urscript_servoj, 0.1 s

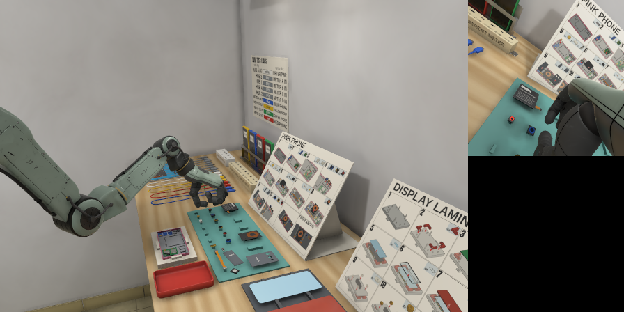R joints -56 23 88 -27 -83 42, 495 481 52, 2 0 -100, 98 19 2, 6, tips 22 38 128, 24 73 131, 8 52 89, -13 48 80. Torso joints 635. Camera 619 -724 603, -3 96 -29, 100 1 -5
servoj([-0.9829, 0.4069, 1.5322, -0.4627, -1.4509, 0.7287])
rq_move(242)
set_thumb([0.022, 0.038, 0.128])
set_index([0.024, 0.073, 0.131])
set_middle([0.008, 0.052, 0.089])
set_ring([-0.013, 0.048, 0.080])
set_torso([0.635])

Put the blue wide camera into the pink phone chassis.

servoj([-0.9770, 0.4065, 1.4968, -0.4462, -1.3943, 0.7137])
rq_move(243)
set_index([0.024, 0.074, 0.131])
set_middle([0.008, 0.052, 0.090])
